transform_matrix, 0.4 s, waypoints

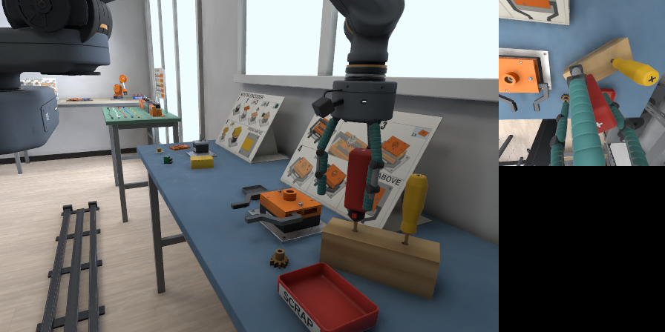R 632 -207 994, 0 0 -100, 73 -69 0, 90. Base. Camera 229 -595 1199, 43 86 -29, 90 -44 2
matrix: 0.687 0.726 -0.002 0.632 0.726 -0.687 -0.001 -0.207 -0.002 -0.001 -1.000 0.994; gripper: 0.090
base: 0.000 0.000 0.000

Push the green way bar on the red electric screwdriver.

matrix: 0.687 0.727 0.004 0.631 0.727 -0.687 -0.002 -0.207 0.001 0.004 -1.000 0.962
